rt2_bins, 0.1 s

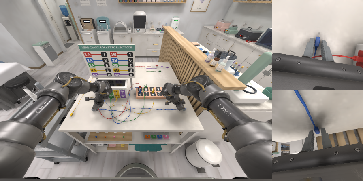R 581 -412 23, 0 -67 -74, 100 0 0, 21. L 577 365 21, 0 55 -84, 100 1 0, 21. Base. Head 0 45. Camera 132 0 692, 71 0 -71, 0 -100 0

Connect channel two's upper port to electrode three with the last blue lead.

0 128 128 128 128 128 128 206 128 128 127 128 128 128 207 128 128 128 128 128
